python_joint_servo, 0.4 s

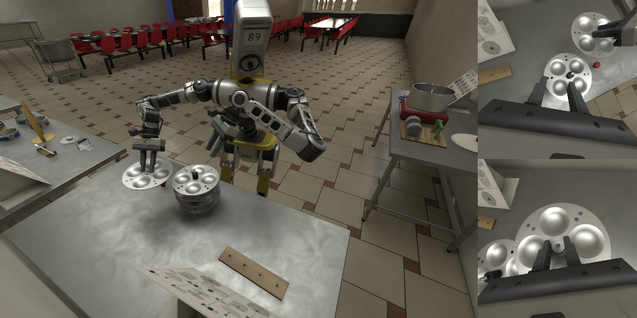R joints 57 64 -51 119 -121 73 38, 502 -254 202, 60 13 -79, 22 -98 0, 25. L joints 77 23 -57 118 -113 94 40, 422 -8 294, 42 -41 -81, -70 -71 0, 40. Torso joints 416. Base. Camera 1003 310 740, -75 -28 -60, -34 94 -1
right.servo_j([0.991, 1.111, -0.896, 2.078, -2.120, 1.275, 0.655])
right.gripper.move(0.025)
left.servo_j([1.346, 0.409, -0.988, 2.066, -1.971, 1.644, 0.693])
left.gripper.move(0.040)
torso.move(0.416)
base.move(0.000, 0.000, 0.000)

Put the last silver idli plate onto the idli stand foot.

right.servo_j([1.052, 1.019, -0.891, 2.025, -1.951, 1.253, 0.357])
right.gripper.move(0.000)
